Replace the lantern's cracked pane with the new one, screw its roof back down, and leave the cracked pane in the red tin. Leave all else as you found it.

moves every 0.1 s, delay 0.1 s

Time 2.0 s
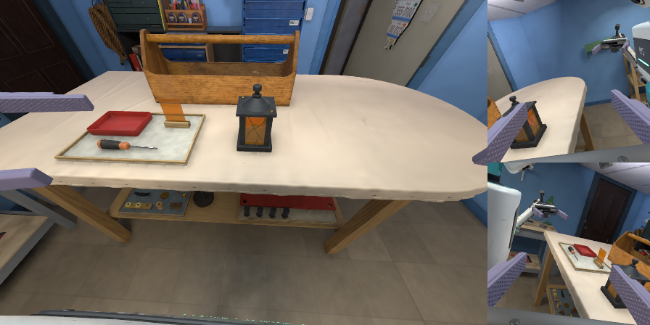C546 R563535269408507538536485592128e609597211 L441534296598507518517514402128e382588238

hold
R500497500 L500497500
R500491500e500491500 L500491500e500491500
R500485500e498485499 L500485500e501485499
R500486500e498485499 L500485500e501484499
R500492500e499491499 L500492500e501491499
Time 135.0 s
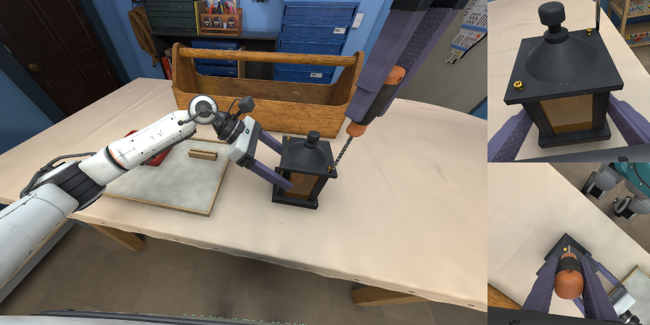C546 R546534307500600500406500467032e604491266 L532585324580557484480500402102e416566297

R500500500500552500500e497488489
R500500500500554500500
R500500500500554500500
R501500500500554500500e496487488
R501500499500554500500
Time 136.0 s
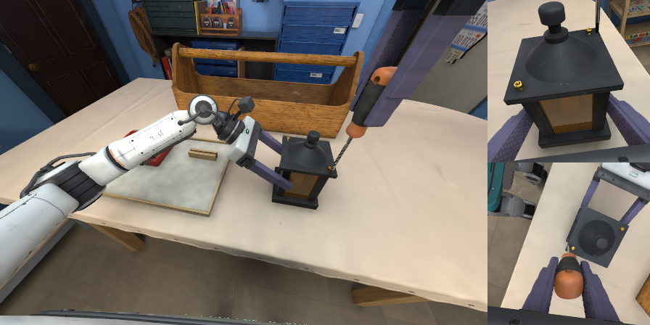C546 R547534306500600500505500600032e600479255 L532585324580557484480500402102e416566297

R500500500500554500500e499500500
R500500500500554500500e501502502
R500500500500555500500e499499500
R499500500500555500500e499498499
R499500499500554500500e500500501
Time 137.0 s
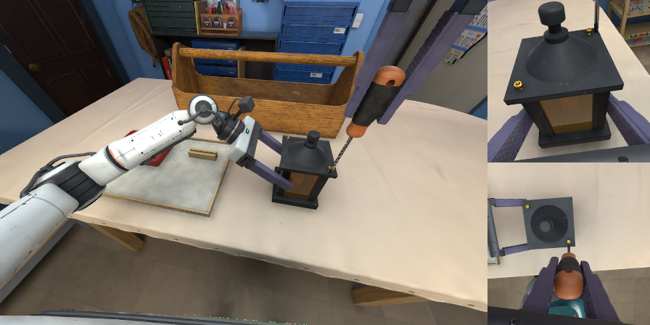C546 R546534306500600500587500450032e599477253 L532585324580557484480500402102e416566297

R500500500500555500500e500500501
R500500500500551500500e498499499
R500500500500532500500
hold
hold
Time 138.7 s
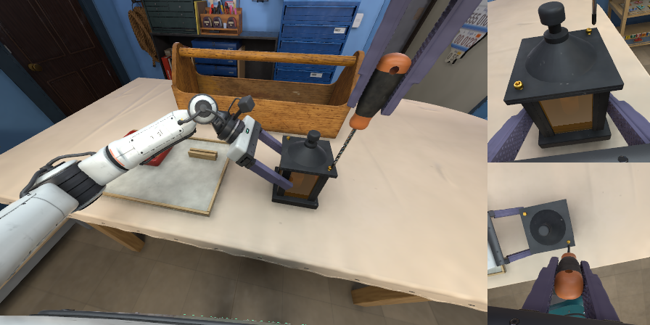C546 R547530307500600500590500457032e602484260 L532585324580557484480500402102e416566297

R501499502500444500500
R501500502500444500500e501506506
R501500502500444500500e500502502
R500499502500444500500e499499500
R500500502500444500500e499500501
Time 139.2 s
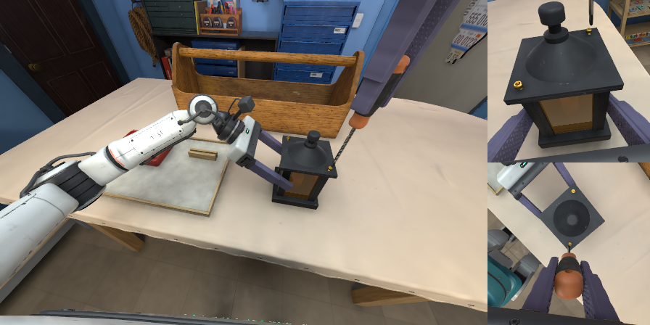C546 R547530308500600500576500565032e603488265 L532585324580557484480500402102e416566297

R500500502500444500500e500500501
R501500502500444500500e500500500
R500500502500444500500e499501501
R500500501500444500500e499500500
R500499501500444500500e499500501
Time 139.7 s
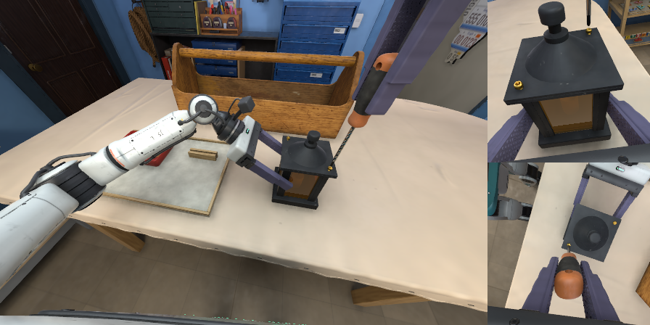C546 R547530309500600500491500600032e603488265 L532585324580557484480500402102e416566297

R500499500500444500500e499499501
R499500500500444500500e499499500
R499500500500444500500e499500501
R499500500500444500500e499499500
R500500500500447500500e499500501
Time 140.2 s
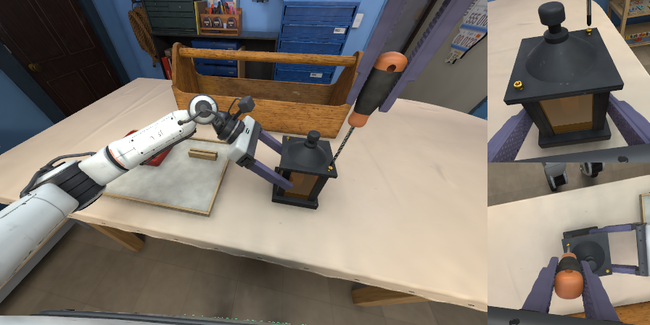C546 R547530310500600500409500541032e602488265 L532585324580557484480500402102e416566297

R500500500500467500500
R500499500500488500500
hold
hold
R500502500
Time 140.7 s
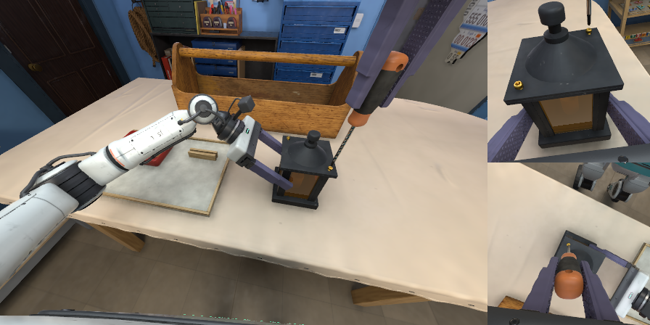C546 R547530310500600500400500491032e602489266 L532585324580557484480500402102e416566297

R500504500
R501504500
R500504500
R500505500
R500505500500504500500
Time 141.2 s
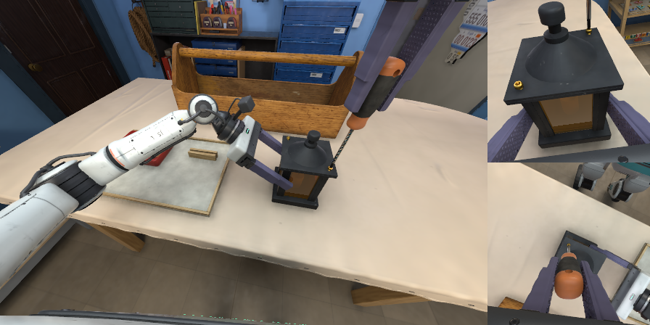C546 R547532310500600500400500492032e603490266 L532585324580557484480500402102e416566297

R500505500500523500500
R500505500500545500500e499491492
R501505500499555500500e497488489
R501505500500557500500e497488489
R500505500500557500500e496489489
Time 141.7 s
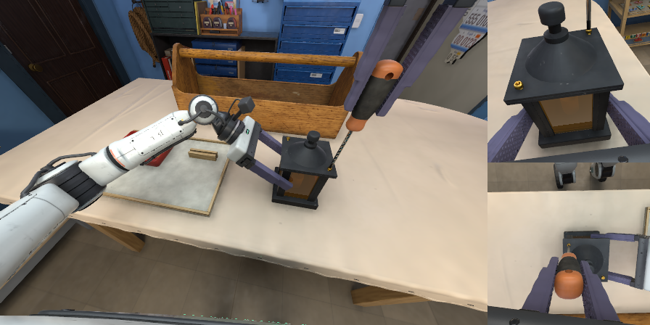C546 R547533310500600500411500545032e602486263 L532585324580557484480500402102e416566297

R500505500500557500500e495489489
R500505500500557501500e495489489
R500505500500557501500e494488488
R500505500500557500500
R500505500500557500500e497495494
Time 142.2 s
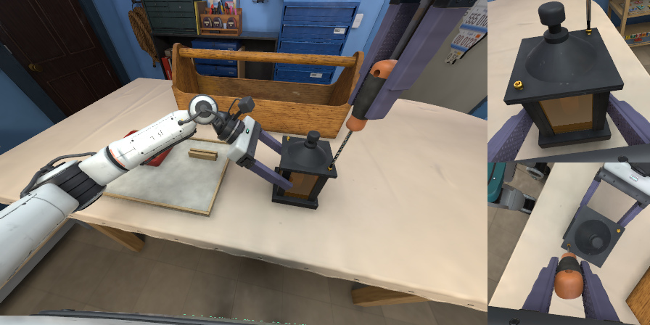C546 R548532309500600500496500600032e599479257 L532585324580557484480500402102e416566297

R500505500500557501500e501500499
R500505501500558501500e501500500
R499505501500558500500e500500500
R499505501500557500500e501501501
R499505500500557500500e502501500
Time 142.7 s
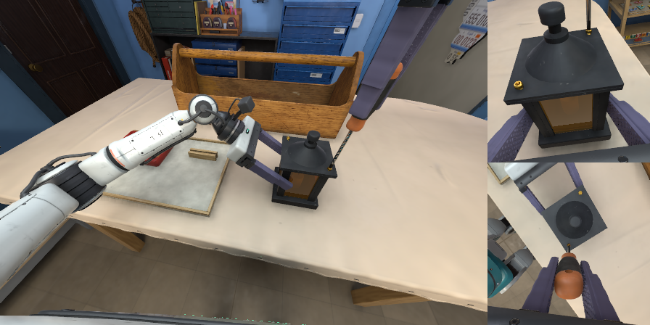C546 R547532309501600500591500542032e597477255 L532585324580557484480500402102e416566297

R500505500501557500500e502500498
R500505501501557500500e502501499
R500505501500557500500e502502501
R500505502500558500500e502502502
R500505501500558500500e501501500
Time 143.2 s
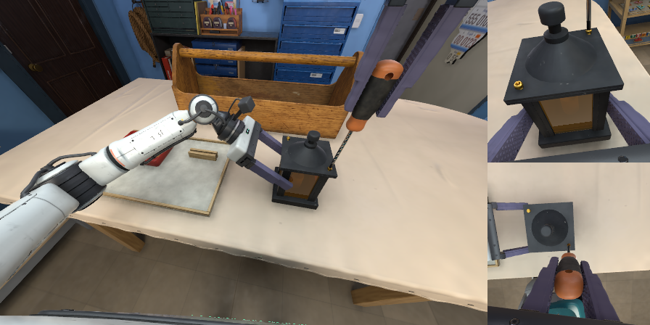C546 R547533309500600500587500451032e598478255 L532585324580557484480500402102e416566297

R500505501500557500500e501502501
R500505501500553500500e501501501
R500505501500534500500e501501501
hold
hold
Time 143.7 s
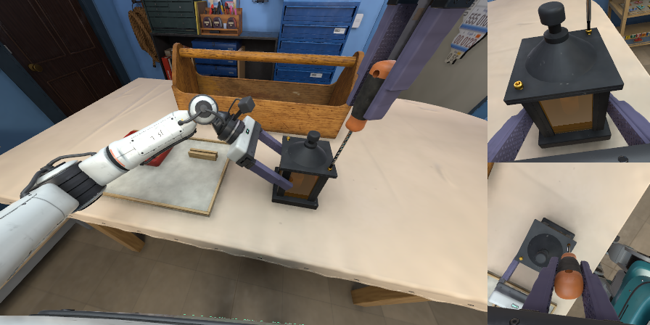C546 R547533309500600500513500401032e598478255 L532585324580557484480500402102e416566297

hold
R500500501
R500496501500497500500
R500495500500476500500
R500497499500454500500
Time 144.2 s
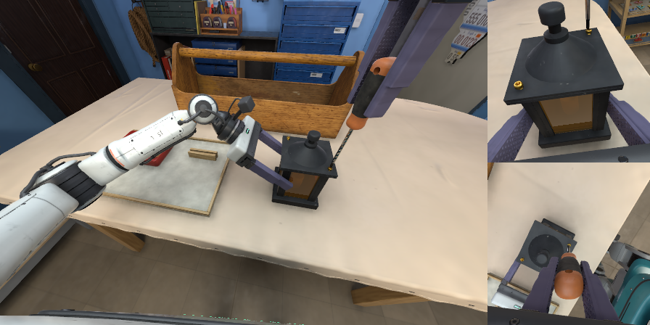C546 R547531309500600500518500402032e597477255 L532585324580557484480500402102e416566297

R501500500500444500500
R501500500500442500500e508512510
R501500499500442500500
R500500499500442500500
R500500500500442501500
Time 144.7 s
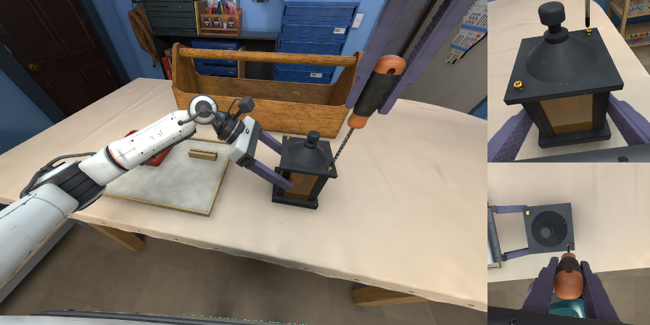C546 R547531309500600500594500467032e601484261 L532585324580557484480500402102e416566297

R501500500500443501500e504511509
R501500500500443500500e501504503
R500500500500442500500e500502502
R500500500500441500500e500500501
R500500500500442500500e500501501
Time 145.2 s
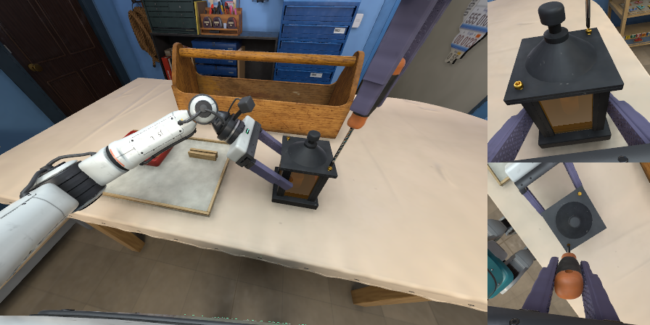C546 R547531309500600500573500569032e603489265 L532585324580557484480500402102e416566297

R500500500500442500500e500501500
R500500501500442500500e500500500
R500500501500442500500e500501501
R500500500500442500500e500500500
R500500500500442500500e500501501
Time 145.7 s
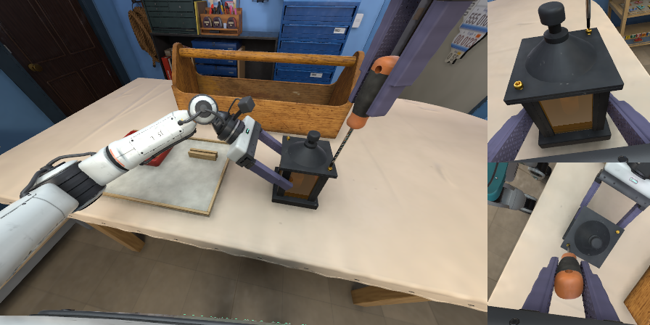C546 R548531309500600500462500593032e603489265 L532585324580557484480500402102e416566297

R500500501500442500500e499499500
R500500501500442500500e499499500
R499499500500442500500e499500501
R499500500500442500500e499500500
R499501500500446500500e500501501
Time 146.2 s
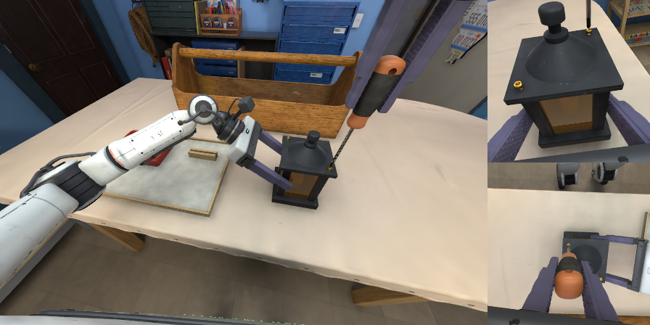C546 R547531310500600500400500509032e603489266 L532585324580557484480500402102e416566297

R500504500500466500500
R500507500500491500500
R500505499500522500500
R500505500500546500500e499491491
R500505500500557500500e498488488
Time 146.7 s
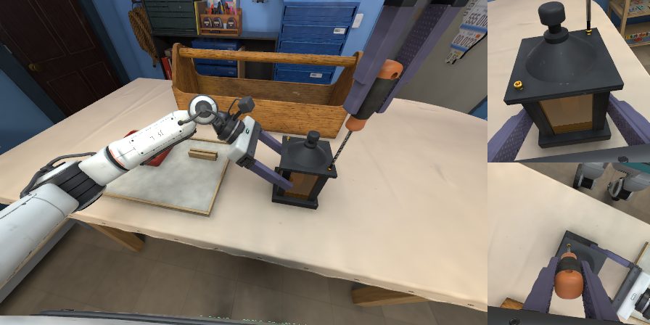C546 R547533310500600500400500502032e603490266 L532585324580557484480500402102e416566297

R500505500500559500500e497489489
R500505500500559500500e497489489
R501505500500560501500e496489488
R501505500500560501500e497491490
R500505500500559500500
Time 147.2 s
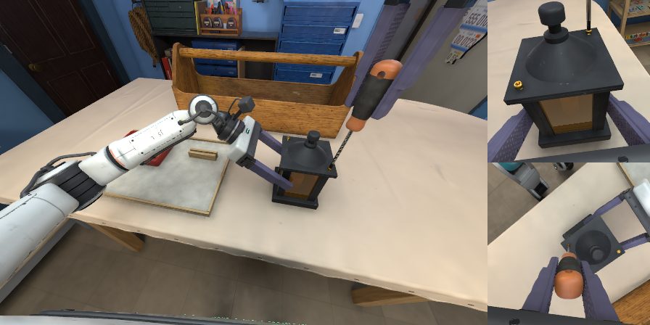C546 R548532309500600500456500590032e601482260 L532585324580557484480500402102e416566297

R499505500500559500500
R500505500500560500500
R500505500500560501500e497494493
R500505500500559501500e501499498
R499505501500559500500e501501500
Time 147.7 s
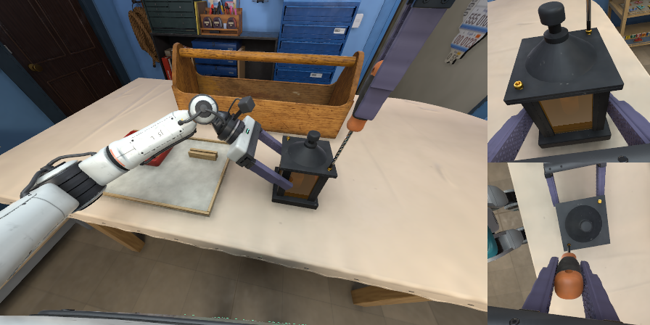C546 R548533309500600500559500580032e598478255 L532585324580557484480500402102e416566297

R499505501500560500500e502501500
R499505501500560500500e502501500
R500505501501559500500e503502500
R500505501501559500500e502502499
R500505501501560500500e501500498
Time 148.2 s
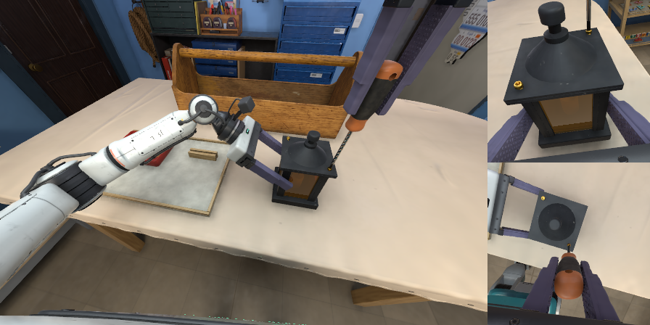C546 R547533309500600500599500485032e598478255 L532585324580557484480500402102e416566297

R500505501500560500500e501500499
R500505501500560500500e500499499
R500505501500560500500e501501501
R500504501500555500500e496495496
R500500501500535500500e493492493
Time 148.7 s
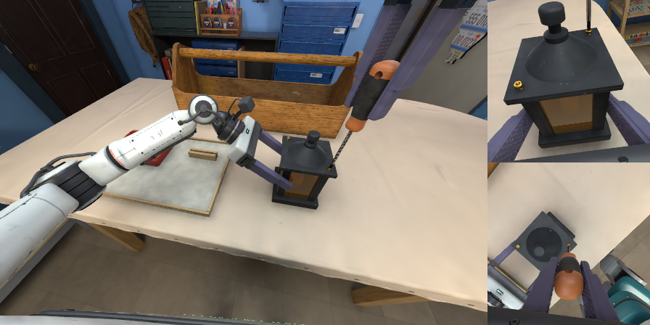C546 R547533309500600500532500405032e597477255 L532585324580557484480500402102e416566297

R500496501500510500500
R500495500500479500500
R501497499500454500500
R501500499500444500500
R500500500500442500500e509512511
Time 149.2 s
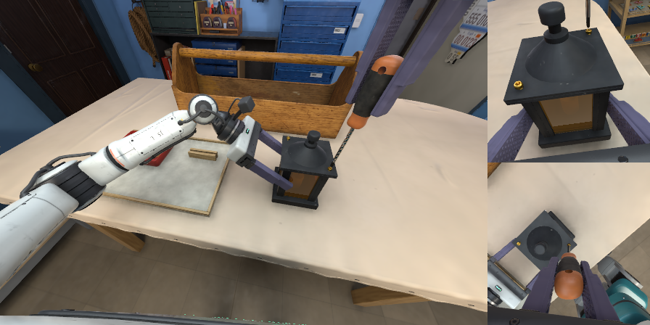C546 R547531309500600500555500416032e597478255 L532585324580557484480500402102e416566297

R500500500500442500500
R500500499500442500500
R501501499500442500500
R501500500500442500500e505512509
R501500501500442501500
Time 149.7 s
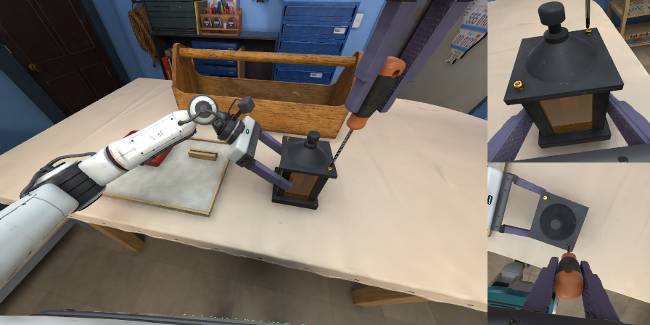C546 R547532309500600500598500521032e602486263 L532585324580557484480500402102e416566297

R500500500500442500500
R501500500500443500500e501506506
R500500500500442500500e499498499
R500500500500442500500e499498499
R500500501500442500500e499500501
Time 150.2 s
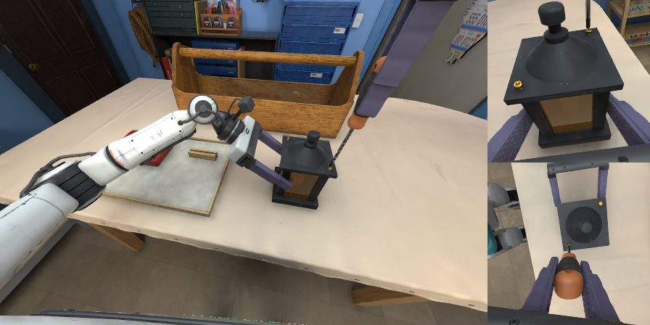C546 R548531309500600500537500593032e603489265 L532585324580557484480500402102e416566297

R500500501500442500500e499499500
R500500500500442500500e500501501
R500500500500442500500e499500501
R500500501500442500500e499500501
R499499500500442500500e499500501
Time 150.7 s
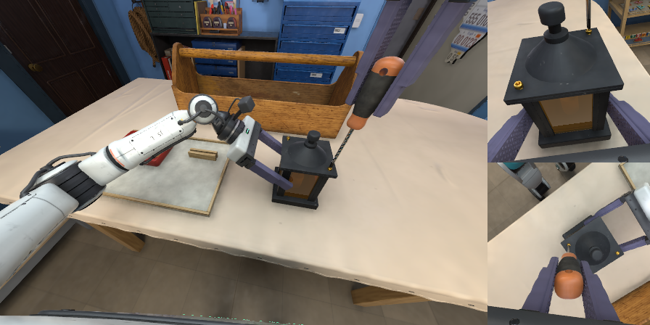C546 R548532310500600500427500568032e603489266 L532585324580557484480500402102e416566297

R499500500500442500500e499499500
R499500500500442500500e500500501
R499500500500446500500
R500500500500466500500
R501500500500488500500
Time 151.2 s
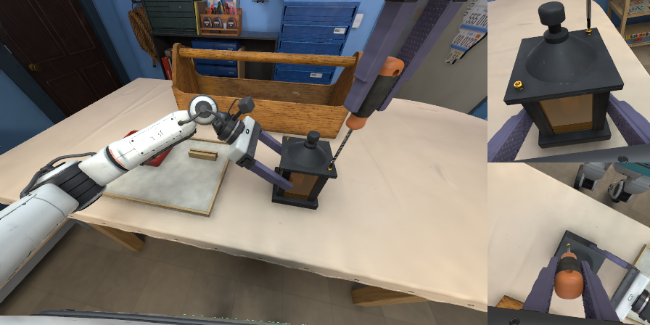C546 R547532310500600500401500483032e603491267 L532585324580557484480500402102e416566297

R500500500500498500500
hold
hold
R500504500
R500507500500504500500
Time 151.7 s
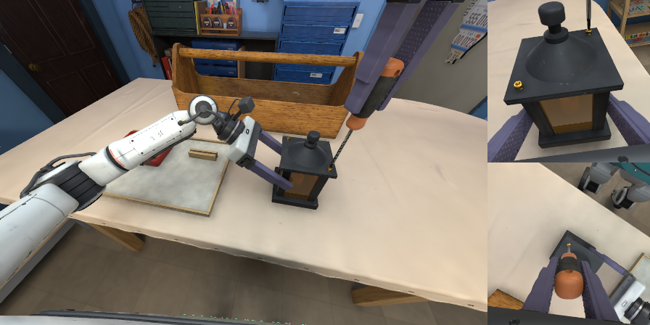C546 R547533310500600500402500479032e603492268 L532585324580557484480500402102e416566297

R501505500500524500500e501495494
R500505500500546500500e499490489
R500505500500556500500e498489489
R500505500500558500500e498489490
R501505500500559500500e498489490
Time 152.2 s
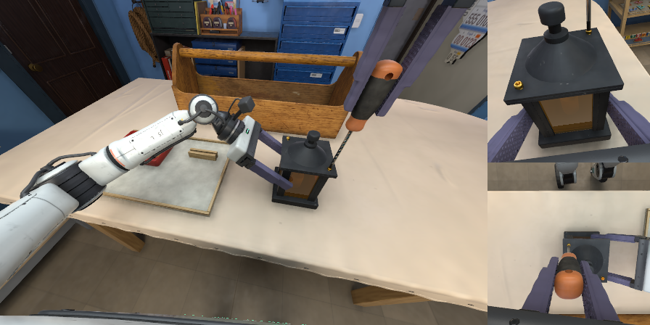C546 R547533310500600500416500553032e602487263 L532585324580557484480500402102e416566297

R500505500500559500500e496489489
R500505500500559501500e495489488
R500505500500559501500e495488488
R500505500500559501500e494488488
R500505500500559500500e493488488
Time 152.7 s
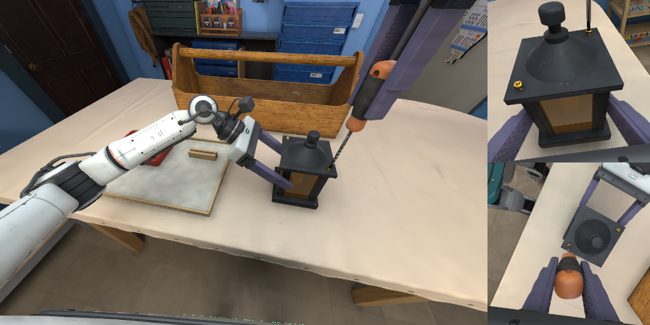C546 R548533309500600500498500600032e600481258 L532585324580557484480500402102e416566297

R500505500500559500500e496494494
R500505500500559501500e500499499
R500505501500559501500e500499499
R499505501500559500500e501500500
R499505501500559500500e502502502
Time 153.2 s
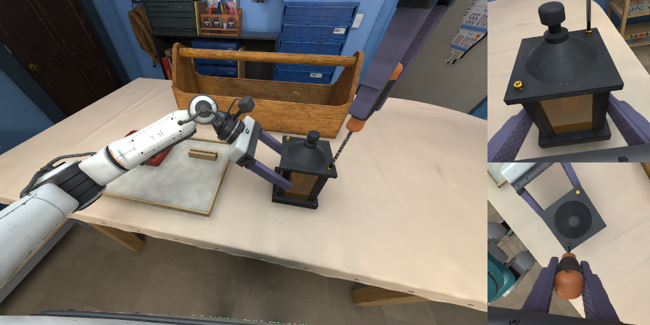C546 R548533309500600500588500547032e598478255 L532585324580557484480500402102e416566297

R499505500500559500500e503503501
R500505501501559500500e501501499
R500505501500559500500e501500499
R500505501500559500500e501501500
R500505501500559500500e502502501
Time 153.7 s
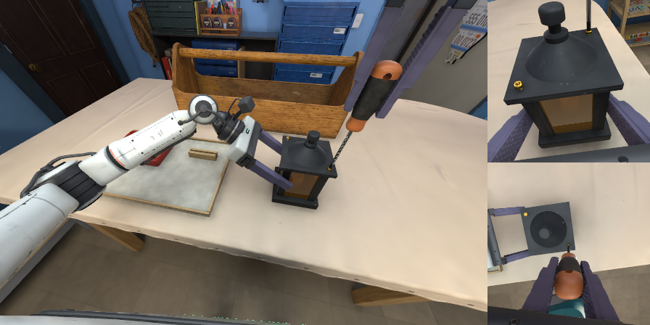C546 R547533309500600500583500444032e598478255 L532585324580557484480500402102e416566297

R500505501500559500500e501501500
R500504501500555500500e501501501
R500500501500535500500e500501501
R500496501500509500500
R500495500500478500500
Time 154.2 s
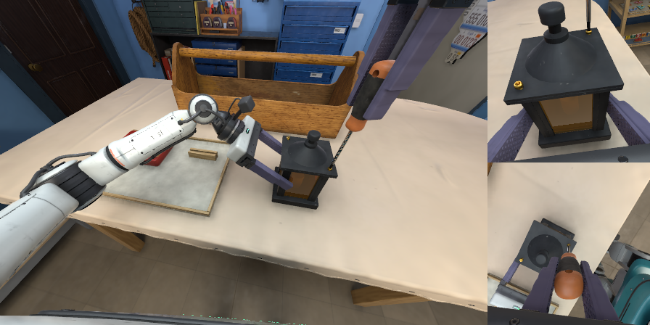C546 R547532309500600499513500401032e598478255 L532585324580557484480500402102e416566297

R500497499501454500500e506508508
R501500500500444500500e507508508
R501500499500443500500
R500500499500443500500
R501500500500442500500
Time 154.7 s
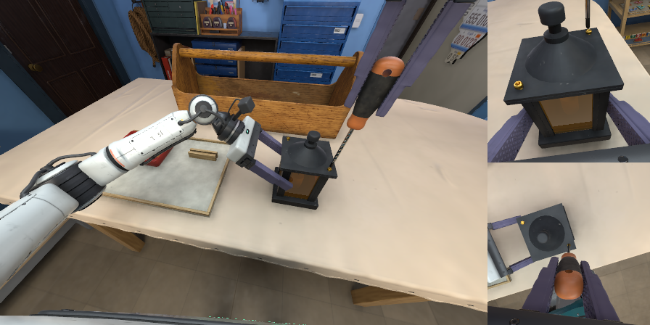C546 R547532309500600500585500447032e600482259 L532585324580557484480500402102e416566297

R501500500500442500500e505512510
R500500500500442501500
R500500500500442500500
R501500500500442500500e501505504
R500500500500442500500e500501500
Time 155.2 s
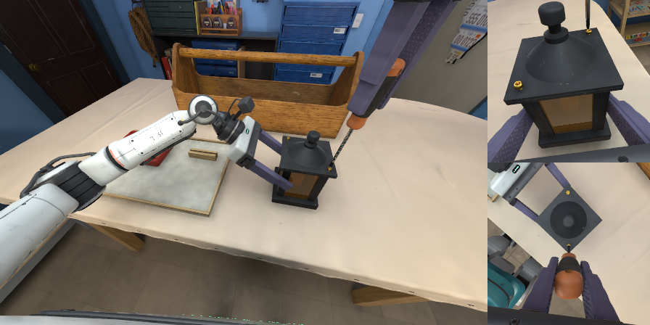C546 R547532309500600500586500551032e603489265 L532585324580557484480500402102e416566297

R500500500500442500500e500499499
R500501501500442500500e500500500
R500500501500442500500e500501501
R500500501500442500500e500500500
R500500500500442500500e500501501
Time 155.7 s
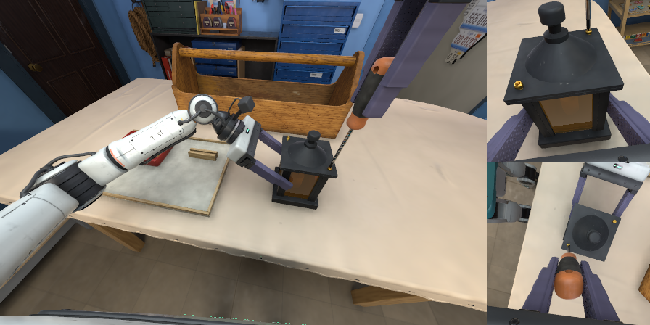C546 R548532309500600500494500600032e603489266 L532585324580557484480500402102e416566297

R500499500500442500500e499499500
R500500500500442500500e499500501
R499500500500442500500e499500501
R499500500500441500500e499499500
R499499500500442500500e500500501
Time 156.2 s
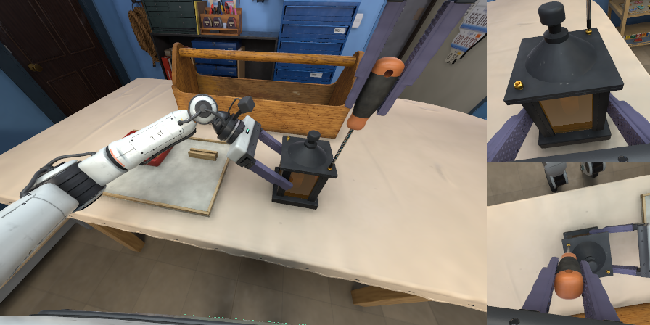C546 R547532310500600500405500530032e603489266 L532585324580557484480500402102e416566297

R500500500500446500500
R500504500500466500500
R500508500500492500500
R500506500500522500500e500495494
R501505500500546500500e499490490
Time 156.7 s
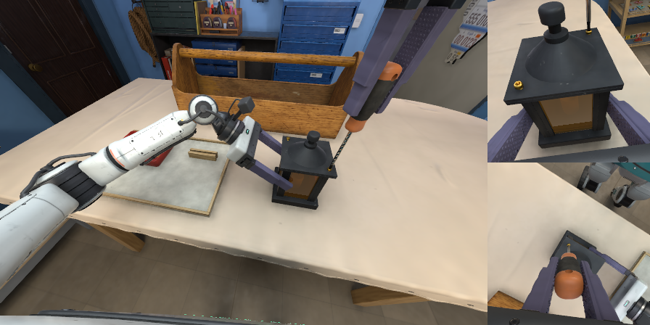C546 R547533310500600500401500485032e604492268 L532586324580557484480500402102e416566297

R501505501500557500500e498490490
R501505501499559500500e497489490
R500505500499559500500e497489489
R500505500500560500500e497488489
R500505499500560500500e496488488
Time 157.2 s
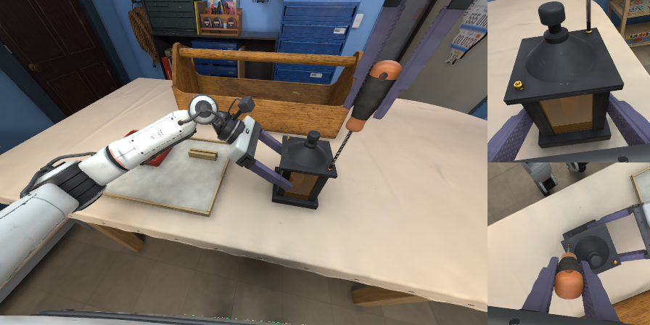C546 R548533310500600500437500578032e602485262 L532585324580557484480500402102e416566297

R500505500500559500500e496490490
R500505500500559500500
R500505500500560500500
R500505500500560501500
R500505500500559501500e497494493
